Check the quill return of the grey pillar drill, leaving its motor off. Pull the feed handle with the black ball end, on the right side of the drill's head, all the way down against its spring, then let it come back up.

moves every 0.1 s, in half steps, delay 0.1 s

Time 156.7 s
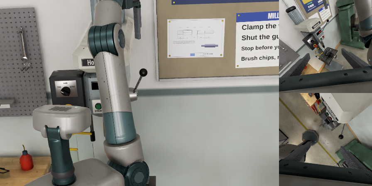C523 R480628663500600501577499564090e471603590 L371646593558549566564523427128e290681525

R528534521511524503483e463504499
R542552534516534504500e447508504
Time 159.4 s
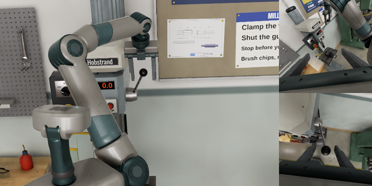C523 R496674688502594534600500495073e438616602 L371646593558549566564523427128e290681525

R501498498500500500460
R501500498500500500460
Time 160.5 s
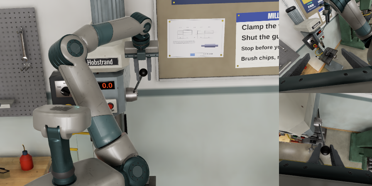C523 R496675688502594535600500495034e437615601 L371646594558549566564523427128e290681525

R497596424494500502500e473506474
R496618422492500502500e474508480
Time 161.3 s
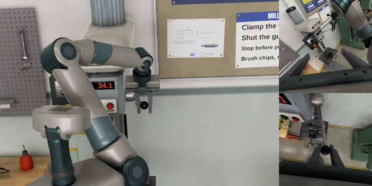C523 R495709671501594534600500496034e434617599 L371646592558548566564523427128e290682525

R501658512498500501500e537516585
R501656529e549520599
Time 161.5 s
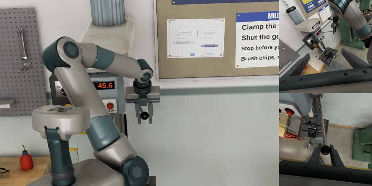C523 R495717671501594534600500496034e435617602 L371645592558548566564523427128e290682525

R503650543500500500500e557526607
R502642555500500500500e559536613
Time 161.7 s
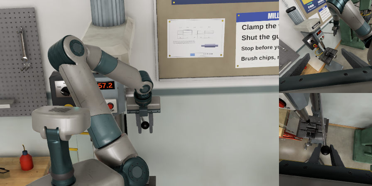C523 R496731672502594535600500496034e441619612 L371645592558548566564523427128e290682525

R504630563502500501500
R504616569502500501500
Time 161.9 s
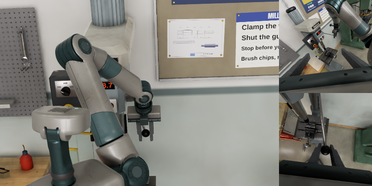C523 R496741676502593536600500496034e445621620 L371645592558548566564523427128e290682525

R504600571502500501500 L504500507
R504586569502500501500
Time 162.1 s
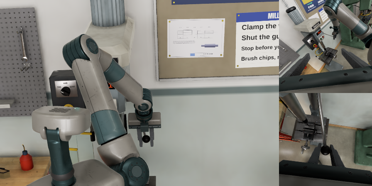C523 R496749680502593537600500496034e448625627 L371645592558548566564523427128e290682525

R503570565502500501500
R503558559502500499500
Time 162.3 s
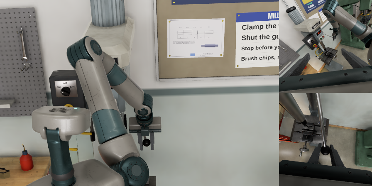C523 R496753683502593537600500496034e448627630 L371645592558548566564523427128e290682525

R503546551502500499500e503536545
R503534543e502528532
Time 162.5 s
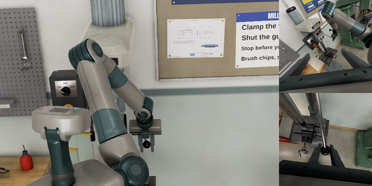C523 R496758687502592538600500495034e449631636 L371645592558548566564523427128e290682525

R503526534e502520522
Re500516516
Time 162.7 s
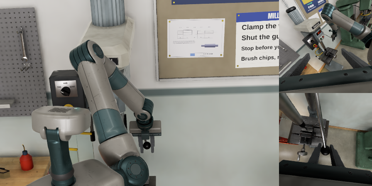C523 R496759689502592539600500495034e449632637 L371645592558548566564523427128e290682525

hold
L506500515
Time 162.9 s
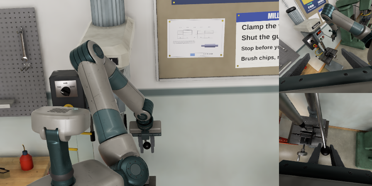C523 R496759689502592539600500495034e449632637 L371645591558548566564523427128e290682525

hold
hold
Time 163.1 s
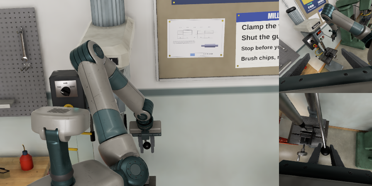C523 R496759689502592539600500495034e450632637 L371645591558548566564523427128e290681525

R500512516
R501500504498500501500
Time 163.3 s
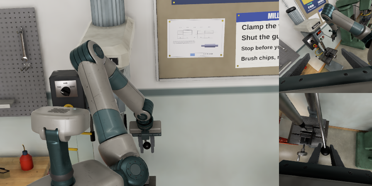C523 R496759689502592539600500495034e450632637 L371645591558548566564523427128e291681525

R499476480496500501500
R498448455494500502500
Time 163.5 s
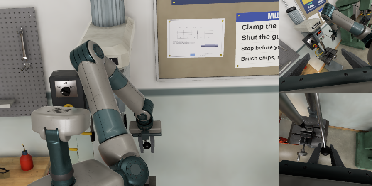C523 R496759688502592539600500495034e449632637 L371645592558548566564523427128e291681525

R497422441494500502500
R498404436494498502500
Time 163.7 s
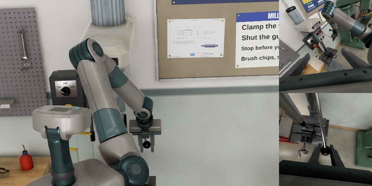C523 R496753683502593537600500495034e448625628 L371645593558549566564523427128e290682525

R497396443494498502500
R498394453494498500500e449468402 L504500507
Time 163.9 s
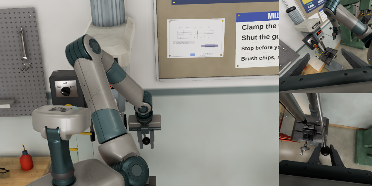C523 R496744677501593536600500495034e445620618 L371645592558548566564523427128e290682525

R499392463494500500500e445480409
R499388471494500500500e447488417
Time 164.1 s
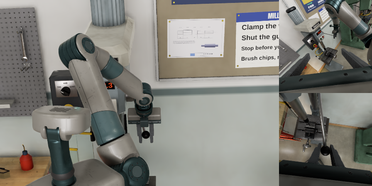C523 R496734673501594534600500496034e441618610 L371645592558548566564523427128e290682525

R499382482e454492427
R500380492e464496441
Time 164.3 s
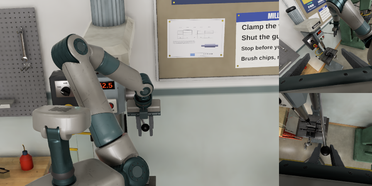C523 R495724671501595532600500495034e437617603 L371646593558549566564523427128e290682525

R501380504e476496455
R502382514e486498469
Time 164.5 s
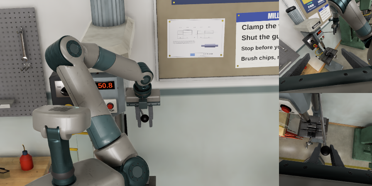C523 R495715671502595532600500495034e435616601 L371645593558549566564523427128e290682525

R500382525e495496483
R501386535e505496497
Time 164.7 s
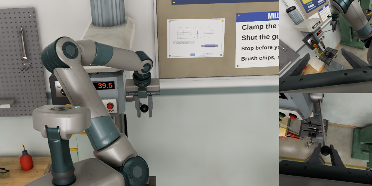C523 R496702673502595532600500495034e434616597 L371645593558549566564523427128e290681525

R502392545502498501500
R503402549504498501500
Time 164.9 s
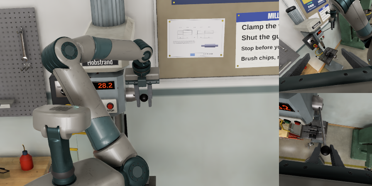C523 R496692676502595531600500495034e435615597 L371645594558549566564523427128e290681525

R503416549
R502430545504500501500e519500524
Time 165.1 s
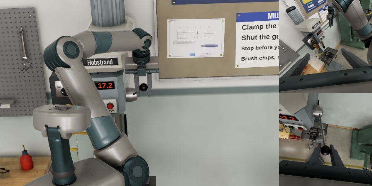C523 R496684681501595532600500495034e436615599 L371645594558549566564523427128e290681525

R501450535
R502468522
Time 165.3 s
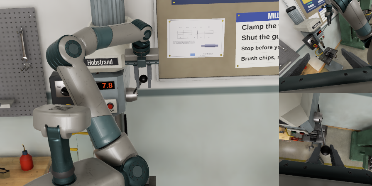C523 R496678686501594533600500495034e438615600 L371646594558549566564523427128e290681525

R500484508
R499494498502500499500
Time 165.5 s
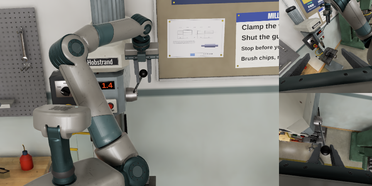C523 R496676688501594533600500495034e439615601 L372645594558549566564523427128e290681525

hold
R501494496
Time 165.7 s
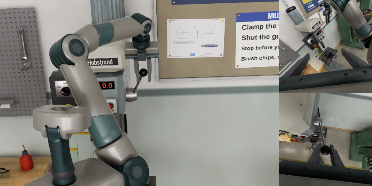C523 R496676688501594533600500495034e439615602 L372645593558549566564523427128e290681525

hold
L499500496
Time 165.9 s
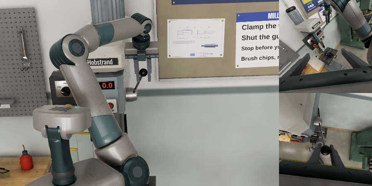C523 R496676688501594534600500495034e439615602 L372645593558549566564523427128e290681525

R501494496502500499540
R501494496502500499540
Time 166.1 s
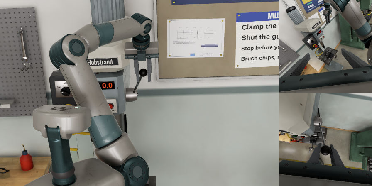C523 R496676688501594534600500495034e439615601 L371645593558549566564523427128e290681525

R501496496502500499540
R501500498500500500513
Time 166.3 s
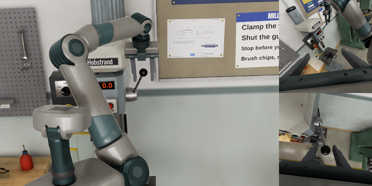C523 R496675688502594534600500495074e439615601 L371645593558549566564523427128e290681525

L504500499
hold
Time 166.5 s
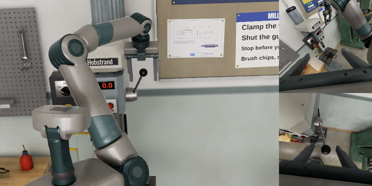C523 R496675687502594534600500495086e439615601 L371645593558549566564523427128e290681525

R502492493
R502474483
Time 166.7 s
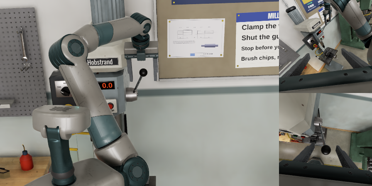C523 R496675688502594534600500495086e439615601 L371646593558549566564523427128e290681525

R501446465e501490473
R500420446e503484456
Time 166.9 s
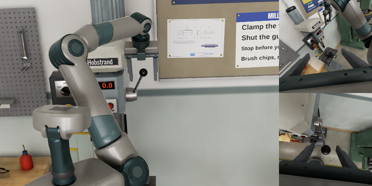C523 R496673687501594534600500495086e439614600 L371646594558549566564523427128e290681525

R501404432e493490456
R500400421e483498465
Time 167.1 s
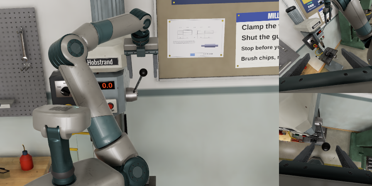C523 R496667683502594534600500495086e439613595 L371646593558549566564523427128e290681525

R499414424e471508483
R498436436e473510491
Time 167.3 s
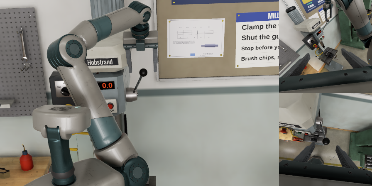C523 R496658676502594534600500495086e437613593 L372645593558549566564523427128e290681525

R499460457
hold
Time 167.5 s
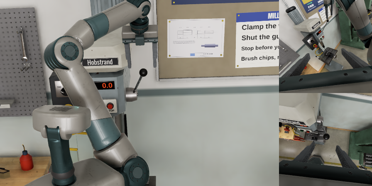C523 R495653671502594534600500495086e435614592 L371646593558549566564523427128e290681525

R503492489
hold
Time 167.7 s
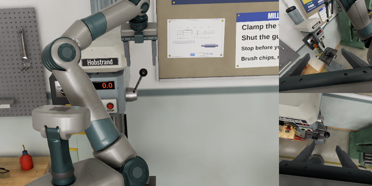C523 R495652669502594534600500495086e435614591 L371646593558549566564523427128e290681525

R505500497
hold
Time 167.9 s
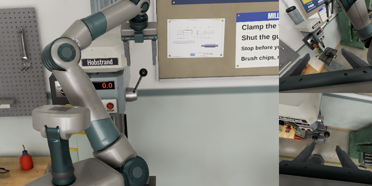C523 R495651669502594534600500495086e435614591 L371646593558549566564523427128e290681525

hold
hold
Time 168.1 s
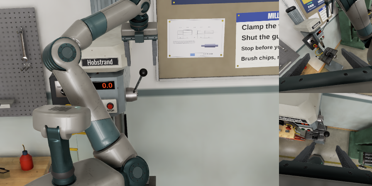C523 R495652669502594534600500495086e435614591 L371646593558549566564523427128e290681525

hold
hold
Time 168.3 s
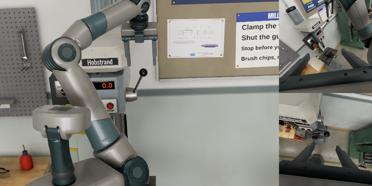C523 R495652669502594534600500495086e435614591 L371646593558549566564523427128e290681525

R504500499
hold
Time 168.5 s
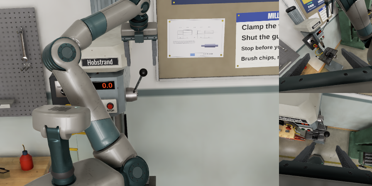C523 R495652669502594534600500495086e435614591 L371646593558549566564523427128e290681525

hold
hold
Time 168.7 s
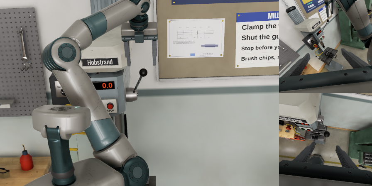C523 R495652669502594534600500495086e435614591 L371646593558549566564523427128e290681525

done
